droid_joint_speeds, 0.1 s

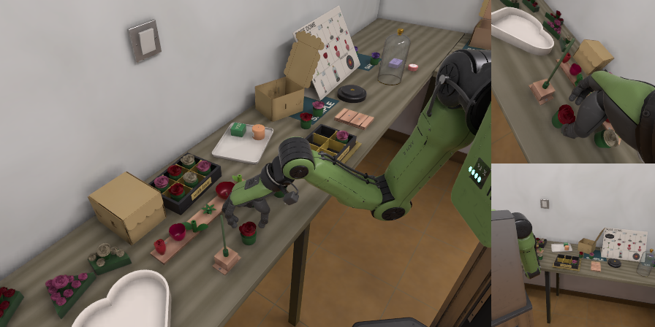R joints 6 10 125 -96 16, 471 -215 68, 0 0 -100, 97 -24 0, 49, tips 15 15 124, 24 79 125, 6 79 125, -10 40 66. Torso joints 687. Base. Camera 494 363 723, -3 -77 -63, -100 7 -4

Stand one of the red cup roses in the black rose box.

[-0.07, -0.01, -0.09, 0.15, 0.00, 0.49, 0.000, 0.000, 0.000, 0.000, 0.000, 0.000, 0.000, 0.000, 0.000, 0.000, 0.000, 0.000, 0.000, 0.000, 0.000, 0.00]
